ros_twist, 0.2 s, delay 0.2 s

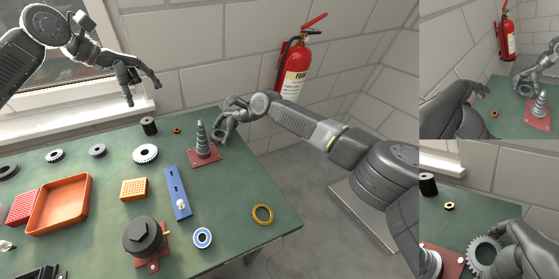R 676 72 26, -25 38 -89, 89 46 -6, 81, tips 15 1 126, 23 97 126, 6 98 126, -10 40 65, -21 39 59. L 600 287 233, -11 -36 -93, -96 30 0, 96, tips 15 9 124, 24 -103 125, 6 -102 126, -10 -41 66, -21 -39 60. Base. Head 10 32. Camera 198 18 478, 69 15 -71, 17 -98 -4

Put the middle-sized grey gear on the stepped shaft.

right_twist: {linear: {x: 0.000, y: 0.000, z: 0.000}, angular: {x: 0.00, y: 0.00, z: 0.00}}
right_gripper: {position: 0.092}
right_thumb: {thumb_x: -0.002, thumb_y: 0.007, thumb_z: 0.000}
right_index: {index_x: 0.000, index_y: 0.000, index_z: 0.000}
right_middle: {middle_x: 0.000, middle_y: 0.000, middle_z: 0.000}
right_ring: {ring_x: 0.000, ring_y: 0.000, ring_z: 0.000}
right_little: {little_x: 0.000, little_y: 0.000, little_z: 0.000}
left_twist: {linear: {x: 0.000, y: 0.000, z: 0.000}, angular: {x: 0.00, y: 0.00, z: 0.00}}
left_gripper: {position: 0.096}
left_thumb: {thumb_x: 0.000, thumb_y: 0.000, thumb_z: 0.000}
left_index: {index_x: 0.000, index_y: 0.000, index_z: 0.000}
left_middle: {middle_x: 0.000, middle_y: 0.000, middle_z: 0.000}
left_ring: {ring_x: 0.000, ring_y: 0.000, ring_z: 0.000}
left_little: {little_x: 0.000, little_y: 0.000, little_z: 0.000}
cmd_vel: {linear: {x: 0.000, y: 0.000}, angular: {z: 0.00}}
head: {pan: 0.00, tilt: 0.00}
